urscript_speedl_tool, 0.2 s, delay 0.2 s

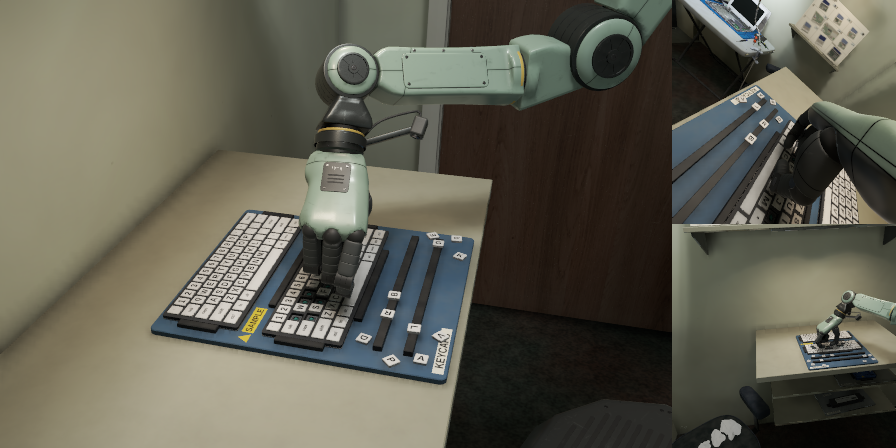R 15 506 780, 0 100 2, -14 2 -99, 11, tips 22 35 129, 24 78 130, 8 52 85, -13 49 76. Base. Camera 537, 0 47 88, 100 0 0

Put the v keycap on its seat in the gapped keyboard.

speedl(in_tool([0.163, 0.161, -0.001, 0.05, 0.00, -0.80]), a=5)
rq_move(231)
set_thumb([0.000, 0.000, 0.000])
set_index([0.000, 0.000, 0.000])
set_middle([0.000, -0.001, 0.005])
set_ring([0.000, 0.000, 0.000])
set_base([0.000, 0.000, 0.00])
